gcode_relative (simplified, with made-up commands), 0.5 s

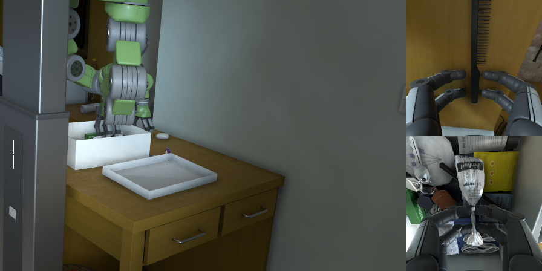R 238 85 75, 0 0 -100, -8 -100 0, 1, tips 18 -10 131, 18 7 132, -18 9 132, -18 -8 132. L 582 306 -3, 0 0 -100, -16 99 0, 26, tips 18 21 130, 18 -21 131, -18 -21 131, -18 21 131. Base. Camera -852 -1431 603, 71 66 -25, 70 -71 11

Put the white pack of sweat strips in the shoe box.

T1 G91 G1 X0.9 Y0.1 Z-9.1 A0.0 B0.0 C0.0 S39.6
T1 M100 (thumb) 0.0 -26.4 2.6
T1 M100 (index) 0.0 31.9 4.5
T1 M100 (middle) 0.0 31.0 3.7
T1 M100 (ring) 0.0 -30.2 3.1
T2 G91 G1 X0.1 Y0.1 Z1.2 A0.0 B0.0 C0.0 S14.4
T2 M100 (thumb) 0.0 -6.8 0.2
T2 M100 (index) 0.0 9.7 -1.9
T2 M100 (middle) 0.0 8.0 -0.9
T2 M100 (ring) 0.0 -7.7 -0.2
